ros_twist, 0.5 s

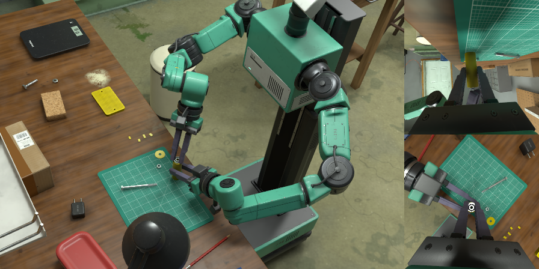R 502 103 103, 31 22 -92, 57 -82 0, 14. L 498 105 49, 16 -87 -46, 98 18 0, 25. Camera 991 853 1236, -40 -53 -75, -85 52 9

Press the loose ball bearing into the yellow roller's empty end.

right_twist: {linear: {x: 0.000, y: 0.000, z: -0.026}, angular: {x: 0.00, y: -0.01, z: 0.00}}
right_gripper: {position: 0.014}
left_twist: {linear: {x: 0.000, y: 0.000, z: 0.000}, angular: {x: 0.00, y: 0.00, z: 0.00}}
left_gripper: {position: 0.000}
